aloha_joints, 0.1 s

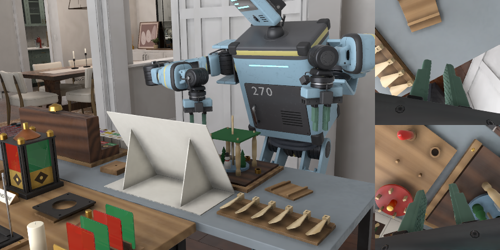R joints 103 52 -84 132 84 -93 35, 365 -198 139, 1 0 -100, -71 70 -1, 34. L joints 144 62 -116 112 -76 86 -89, 451 330 232, 0 0 -100, -70 71 0, 20. Torso joints 437. Base. Camera 1658 789 551, -76 -61 -24, -62 78 -4
[2.510, 1.074, -2.028, 1.946, -1.331, 1.505, -1.554, 0.18, 1.802, 0.903, -1.470, 2.307, 1.461, -1.615, 0.606, 0.31, 0.437, 0.000, 0.000, 0.000]

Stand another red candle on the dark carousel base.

[2.510, 1.074, -2.028, 1.946, -1.331, 1.505, -1.554, 0.18, 1.770, 1.114, -1.446, 2.395, 1.460, -1.597, 0.676, 0.31, 0.437, 0.000, 0.000, 0.000]
